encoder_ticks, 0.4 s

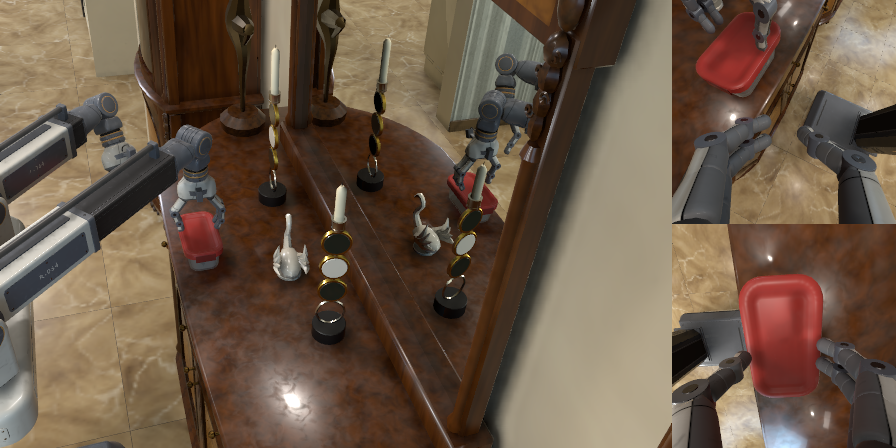R joints -40 92 232 0 -92 41, 547 253 97, 0 0 -100, 100 -1 0, 71, tips 0 -45 146, 12 44 147, -12 44 147. L joints 47 90 29 32 -104 -19, 409 369 113, 21 -53 -82, -92 -39 2, 28, tips 0 23 146, 12 -22 147, -12 -21 146. Torso joints 685. Camera 317 -1213 1309, 29 72 -63, 94 -32 7
1587,3100,232,2045,998,2514,71,0,-45,146,12,44,147,-12,44,147,2582,3071,29,2414,862,1829,28,0,23,146,12,-22,147,-12,-21,146,685

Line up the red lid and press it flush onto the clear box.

1587,3124,218,2045,974,2514,126,0,-75,146,12,71,147,-12,72,148,2582,3071,29,2414,862,1829,28,0,23,146,12,-22,147,-12,-22,146,685
